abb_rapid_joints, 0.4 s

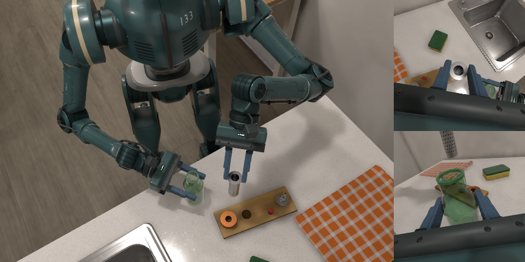R joints 11 23 -31 113 -123 34 -29, 471 0 96, 56 81 -18, 82 -57 0, 57. L joints 65 31 -47 115 -130 92 38, 529 87 249, 63 -28 -72, -41 -91 0, 31. Torso joints 468. Base. Camera 867 -47 1041, -52 8 -85, 22 98 -4
T_ROB_R: MoveAbsJ [11.3,23.4,-31.1,113.4,-122.7,33.6,-28.9], vmax, fine, tool0;
T_ROB_R: g_MoveTo 57.4;
T_ROB_L: MoveAbsJ [65.2,31.2,-46.9,114.6,-130.4,91.8,38.0], vmax, fine, tool0;
T_ROB_L: g_MoveTo 31.4;
Set_torso [467.7];
Set_base [0.0,0.0,0.0];

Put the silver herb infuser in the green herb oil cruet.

T_ROB_R: MoveAbsJ [11.3,23.4,-31.1,113.4,-122.8,33.7,-29.0], vmax, fine, tool0;
T_ROB_R: g_MoveTo 47.4;
T_ROB_L: MoveAbsJ [68.9,21.7,-50.5,118.2,-129.9,96.5,43.3], vmax, fine, tool0;
T_ROB_L: g_MoveTo 0.0;
Set_base [-0.1,0.1,0.0];
